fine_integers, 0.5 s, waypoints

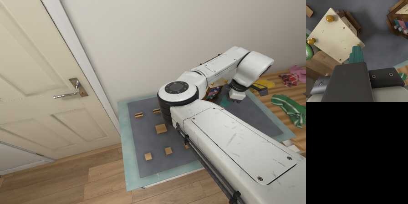R 760 -253 202, 0 0 -100, 87 -50 0, 0. Base. Camera 515 176 678, 58 -15 -80, -26 -97 0
75975,-25275,20201,27166,15757,46,0,0,0,0

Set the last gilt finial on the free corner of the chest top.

81834,-22693,20201,28394,12671,1137,2600,1,15,3
